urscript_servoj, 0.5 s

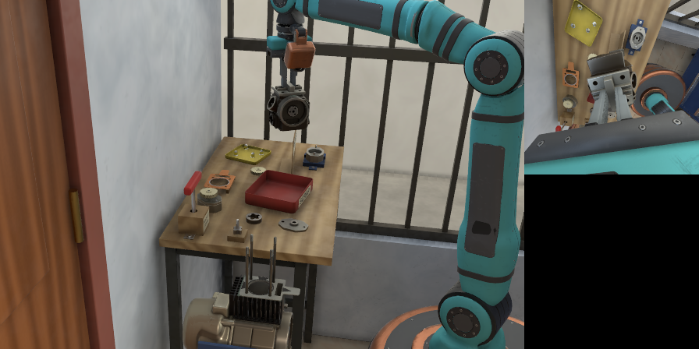R joints 40 1 86 -1 94 -146, 519 -383 281, -2 -1 -100, -96 -29 2, 14. Base. Camera 590 1138 712, 0 -91 -42, -100 -1 3
servoj([0.6903, 0.0102, 1.5084, -0.0172, 1.6328, -2.5518])
rq_move(223)
set_base([0.000, 0.000, 0.0000])

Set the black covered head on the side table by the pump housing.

servoj([0.8651, 0.1641, 1.3236, -0.0249, 1.6671, -2.4317])
rq_move(255)
set_base([0.000, 0.000, 0.0001])
